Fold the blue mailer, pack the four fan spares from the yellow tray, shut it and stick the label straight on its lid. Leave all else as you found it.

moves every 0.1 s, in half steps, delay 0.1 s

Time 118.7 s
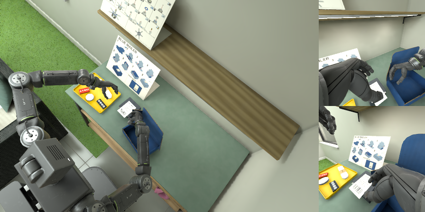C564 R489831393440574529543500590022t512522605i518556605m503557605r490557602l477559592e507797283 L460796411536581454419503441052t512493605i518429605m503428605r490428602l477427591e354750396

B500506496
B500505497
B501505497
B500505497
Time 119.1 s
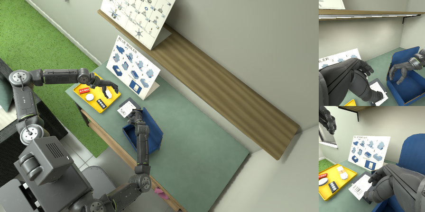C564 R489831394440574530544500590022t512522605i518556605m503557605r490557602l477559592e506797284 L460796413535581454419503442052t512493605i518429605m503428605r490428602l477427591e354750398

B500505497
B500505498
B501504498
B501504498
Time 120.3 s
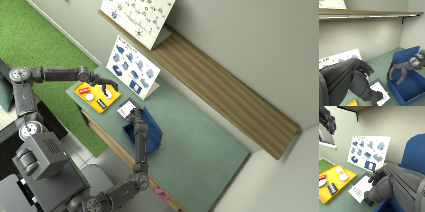C564 R488831396441574531546500589022t512522605i518556605m503557605r490557602l477559592e503797286 L459796415534581453418503444052t512493605i518429605m503428605r490428602l477427591e353750402

hold
hold
hold
B501502499
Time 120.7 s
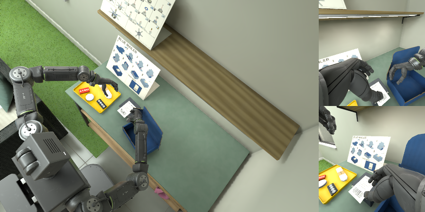C564 R488831396441574531546500589022t512522605i518556605m503557605r490557602l477559592e503797286 L459796416534581453417503444052t512493605i518429605m503428605r490428602l477427591e353750403

B501505497
B501507496
B500508495
B500509495
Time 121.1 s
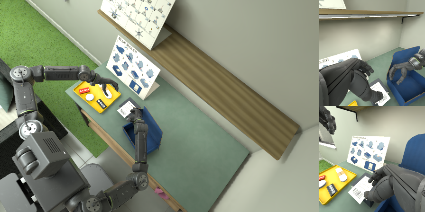C564 R488831397441574531547500589022t512522605i518556605m503557605r490557602l477559592e502797287 L459796417534581453417502444052t512493605i518429605m503428605r490428602l477427591e353750405

B500509495
B501507497
B501504498
hold
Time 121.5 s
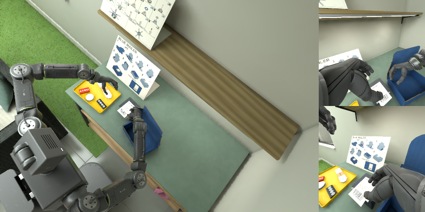C564 R487831399441574532548500588022t512522605i518556605m503557605r490557602l477559592e500797289 L458796419534581453416503445052t512493605i518429605m503428605r490428602l477427591e353750408

hold
hold
hold
hold
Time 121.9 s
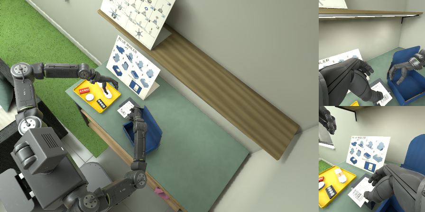C564 R488831399441574532548500588022t512522605i518556605m503557605r490557602l477559592e500797289 L459796419533581453416502445052t512493605i518429605m503428605r490428602l477427591e353750408

hold
hold
hold
hold
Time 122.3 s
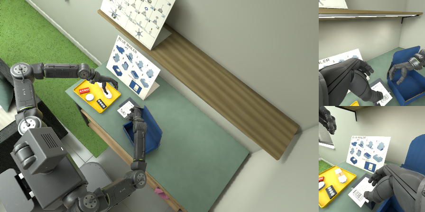C564 R487831399441574532548500588022t512522605i518556605m503557605r490557602l477559592e500797289 L459796419533581452416502445052t512493605i518429605m503428605r490428602l477427591e353750408

R483498486t500495500i500505500m500505500r500505500l500505500 L494512508503500503500t500505500i500495500m500495500r500495500l500497500
R466498472t500490500i500511500m500511500r500510500l500509500 L488530521508500506500t500507500i500493500m500493500r500493500l500495499
R458502444499504494500t500486500i500514500m500514500r500514500l500514500 L477556541515500510500i500494500
R465504419500506490500l500510500 L468576557521498515500l500497499
R496508395498512483500 L461592569524498518500
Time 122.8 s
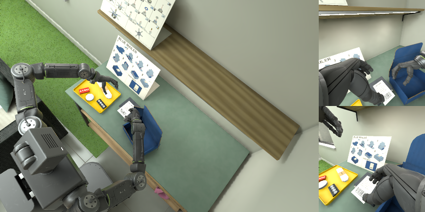C564 R484831396442575532548500588040t512513605i518566605m503566605r490567602l477568592e500799285 L457800422531584455416502445064t512499605i518423605m503422605r490422602l477422591e353750408

R529510381498516477500i500502500 L459600575527498520500
R553514373496518473500 L459606578527498520500
R566516370495520472500 L459608581530498520500
R569516370496520471500 L456608581530498520500
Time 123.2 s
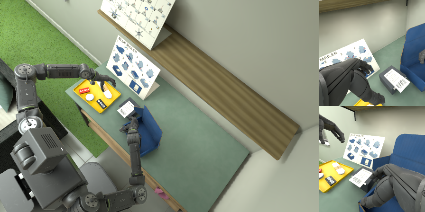C564 R486833379453581536555495584051t512507605i518571605m503571605r490572602l477574592e502804268 L451815434523591467416501445066t512500605i518422605m503421605r490421602l477420590e355753409

R569516370496520471500e508492377 L455608582530498520500e541524510
R569516370496520471500e504484379 L455608582529498521500e548526511
R570518368496522471500e499478379 L456608581529498521500
R572518370496522471500 L458608579529498521500
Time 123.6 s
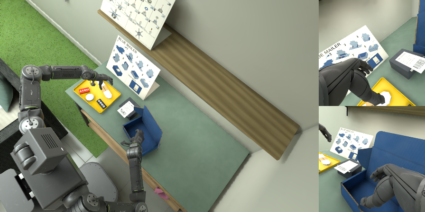C564 R497836359471588538562487577052t512507605i518571605m503571605r490572602l477574592e503804249 L444833448513597481417501445066t512500605i518422605m503421605r490421602l477420590e361757411

R572520370496520471500 L462610575529500519500
R570518371496520471500 L466612560524500515500
R568518372496520471500 L474612544517500511500
R566518373496520471500 L482600524511498506500
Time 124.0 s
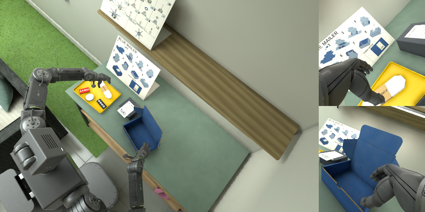C564 R509839339489592539568478570052t512507605i518571605m503571605r490572602l477574592e501799230 L438850460503600495417500445066t512500605i518422605m503421605r490421602l477420590e369764411

R563518381495520472500e478456414 L488582511
R553514398496516476500e484460432 L493554502
R542512421497514482500
R525506451497508487500
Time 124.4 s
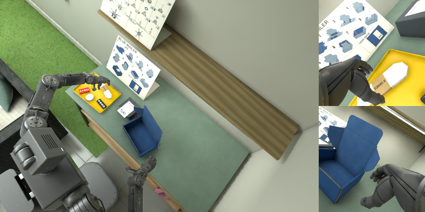C564 R520842320507593537571469563052t512507605i518571605m503571605r490572602l477574592e497793215 L435864464500600499417500444066t512500605i518422605m503421605r490421602l477420590e375776409

R513504475
hold
hold
hold
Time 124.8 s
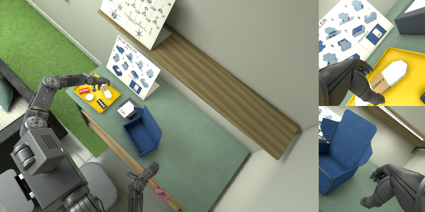C564 R523843314513593536572466561052t512507605i518571605m503571605r490572602l477574592e496790211 L435866464500600500417500444066t512500605i518422605m503421605r490421602l477420590e375777409

hold
R498498499
hold
R498496496
hold
R498498496
hold
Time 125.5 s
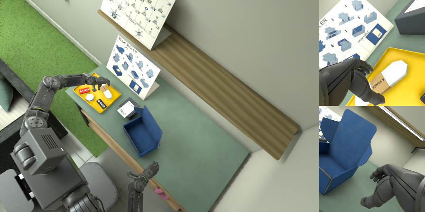C564 R523842314513593535572466561052t512507605i518571605m503571605r490572602l477574592e496790211 L435866464500600500417500444066t512500605i518422605m503421605r490421602l477420590e375777409

hold
L498510496502500501500
L498524496
L498536496502502501500
L498536499
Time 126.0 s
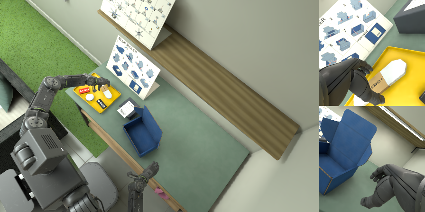C564 R523842314513593535572466561052t512507605i518571605m503571605r490572602l477574592e496790211 L435868464500600500417500444066t512500605i518422605m503421605r490421602l477420590e376778408

L498528499
hold
hold
hold
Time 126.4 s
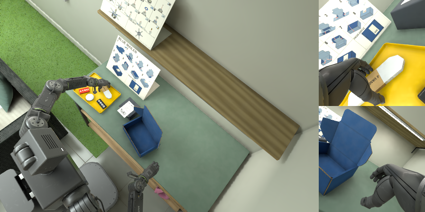C564 R523842314513593535572466561052t512507605i518571605m503571605r490572602l477574592e496790211 L435872464500600500417500445066t512500605i518422605m503421605r490421602l477420590e378783406

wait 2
Lt500495500i500506500m500506500r500505500l500505502
L501498498t500489500i500511500m500511500r500511500l500511502
L503498500t500489500i500512500m500512500r500511500l500512501
Lt500489500i500507500m500511500r500511500l500509500
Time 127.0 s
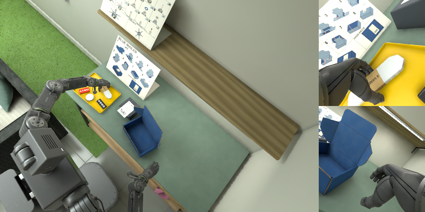C564 R523842314513593535572466561052t512507605i518571605m503571605r490572602l477574592e496790211 L435873464500600501417500445056t512495605i518427605m503427605r490426602l477426592e379783406

Lt500497500i500505500m500505500r500505500l500503500
Lt500501500i500501500m500499500r500506500l500504500
Lt501492499i500504499m500501499r500504500
Lt501483497i500507499m500504499r500502499
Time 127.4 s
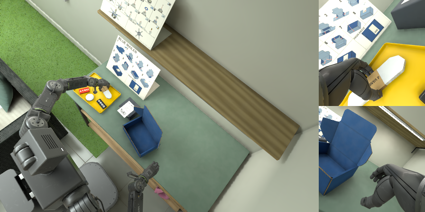C564 R523842314513593535572466561052t512507605i518571605m503571605r490572602l477574592e496790211 L436873464500600501417500445043t513490605i518435605m503434605r490435602l477435592e379783406

Lt501479496i500510499m500505499r500504499
hold
Lt500479496i500514498m500507499l500503500
hold
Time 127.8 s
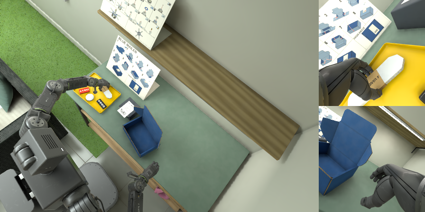C564 R523842314513593535572466561052t512507605i518571605m503571605r490572602l477574592e496790211 L436873464500600501417500445040t513487604i518435605m503435605r489436602l477437592e379784406

L500486500
L500468500
L503444497
L505424488501500498500e469422529
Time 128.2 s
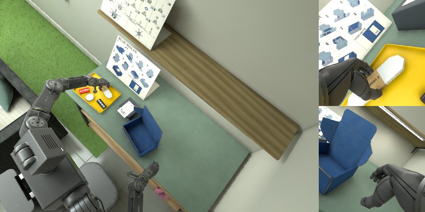C564 R523842314513593535572466561052t512507605i518571605m503571605r490572602l477574592e496790211 L436870464500600501417500445039t513488605i518436605m503436605r489437602l477440592e378782407

L512420473501502496500e471412528
L521432455504506493500
L528448438502508491500t500479496i499512498e486430517
L539460418502510488500e472466505
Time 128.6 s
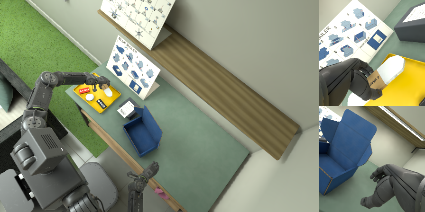C564 R523842314513593535572466561052t512507605i518571605m503571605r490572602l477574592e496790211 L438859461502600503416503446039t513488605i518436605m503436605r489437602l477440592e374770411

L552458400504514485500
L559452388508514481500
L566444383511516478500
L566442383512516479500
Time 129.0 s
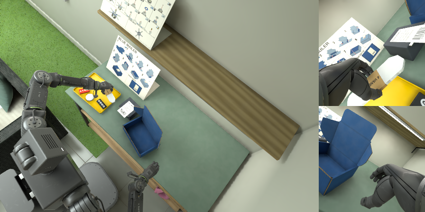C564 R523842314513593535572466561052t512507605i518571605m503571605r490572602l477574592e496790211 L447853445509599504413510452039t513488605i517436606m503436605r489437602l477440592e367767411

L570448381511516481500
L571458380510514482500
L577472376507512482500t499480496i500511498e515542489
L577484376504510485500
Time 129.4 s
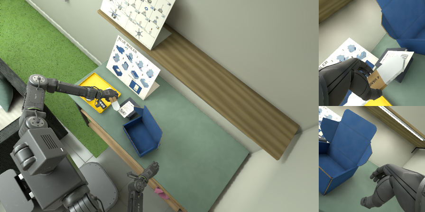C564 R523842314513593535572466561052t512507605i518571605m503571605r490572602l477574592e496790211 L458845427520598509411522461039t513488605i517436606m503436605r489437602l477440592e362773408

L578494375505508488500
L576498374503508490500
L578500372505506491500
L579502373505506491500
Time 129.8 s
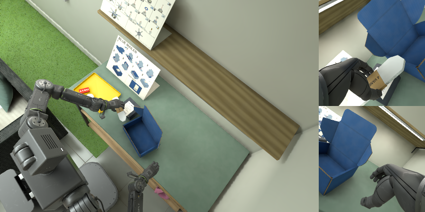C564 R523842314513593535572466561052t512507605i518571605m503571605r490572602l477574592e496790211 L471844408527596510411528465039t513488605i517436606m503436605r489437602l477440592e367781405

L581504375504506493500e575566472
L586504381504506493500e586562468
L596504390502506494500e600556464
L606506401e612552455
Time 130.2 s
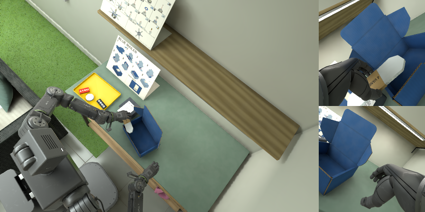C564 R523843314513593535572466561052t512507605i518571605m503571605r490572602l477574592e496790211 L484845388531594511411533469039t513488605i517436606m503436605r489437602l477440592e378792401

L615508411e620544449
L612514421499498502500e621536442
L598528435496494507500e614526441
L574548452492488516500
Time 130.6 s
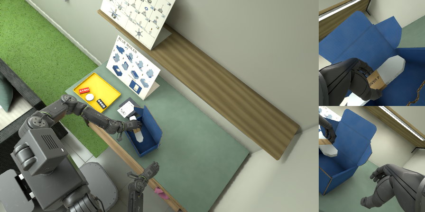C564 R523842314513593535572466561052t512507605i518571605m503571605r490572602l477574592e496790211 L502847375531594511411533469039t513488605i517436606m503436605r489437602l477440592e396799394

L544568472487482525500
L522582489483476533500
L507588498483474536500
L502586501485474534500e561500457
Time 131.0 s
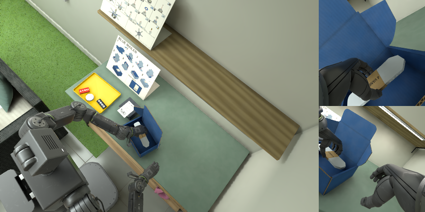C564 R523843314513593535572466561052t512507605i518571605m503571605r490572602l477574592e496790211 L510858370517598507411518459039t513488605i517436606m503436605r489437602l477440592e410802385

L499574502487480528500e553496464
L499558502491484521500
L499544502
L497532500
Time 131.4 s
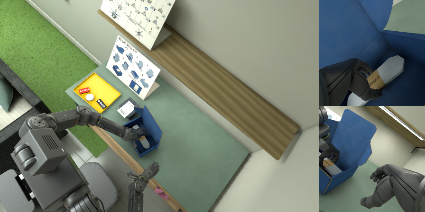C564 R524843314513593535572466561052t512507605i518571605m503571605r490572602l477574592e496790211 L510870370501600501414501448039t513488605i517436606m503436605r489437602l477440592e419803378

hold
hold
hold
hold
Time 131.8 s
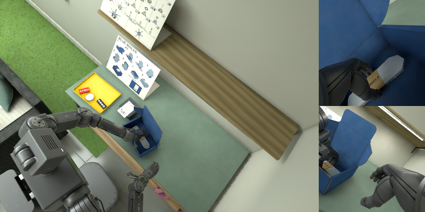C564 R523842314513593535572466561052t512507605i518571605m503571605r490572602l477574592e496790211 L510873370500600500415500447039t512488605i517436605m503436605r489437602l477440592e420803376

L499498502t499479496i500512498
hold
hold
hold
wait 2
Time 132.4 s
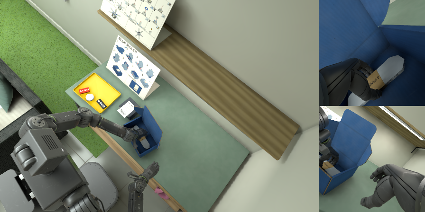C564 R524843314513593535572466561052t512507605i518571605m503571605r490572602l477574592e496790211 L510873370500600500415500447039t512488605i518436605m503436605r489437602l477440592e420803376

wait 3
Lt500488498i500506499m500504499r500502500
Lt500499500i500501500m500501500r500501500
Lt500501500i500499500m500499500r500499500l500499500
Lt500501500i500498500m500498500r500498500l500498500
Lt500501500i500497500m500497500r500497500l500497500
Lt500502500i500497500m500497500r500497500l500496500
